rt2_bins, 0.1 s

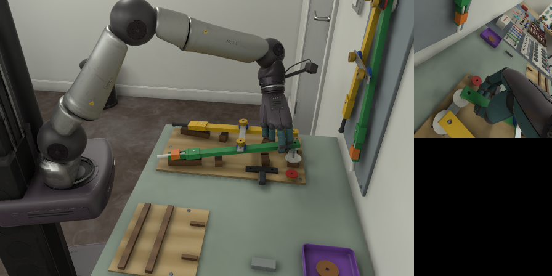R 617 -37 69, 11 2 -99, -13 -99 -4, 16, tips 15 29 124, 24 60 125, 7 60 124, -10 43 56, -22 41 51. Base. Camera 334 -785 593, 9 83 -54, 99 -12 -1

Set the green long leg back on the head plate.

0 128 127 127 128 129 128 250 128 128 128 128 128 128 128 128 128 128 128 128 128 128 128 128 128 128
